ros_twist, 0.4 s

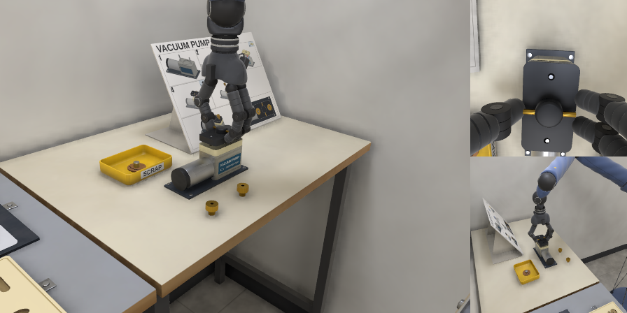R 794 -123 113, 0 0 -100, -96 -27 0, 49, tips 0 -36 176, 15 36 178, -15 36 178. Base. Camera 71 351 444, 74 -53 -42, -56 -83 5

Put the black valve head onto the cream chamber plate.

twist: {linear: {x: 0.000, y: 0.002, z: -0.015}, angular: {x: 0.00, y: 0.00, z: 0.01}}
gripper: {position: 0.035}
thumb: {thumb_x: 0.000, thumb_y: -0.007, thumb_z: 0.004}
index: {index_x: 0.000, index_y: 0.006, index_z: 0.001}
middle: {middle_x: 0.000, middle_y: 0.006, middle_z: 0.001}
cmd_vel: {linear: {x: 0.000, y: 0.000}, angular: {z: 0.000}}
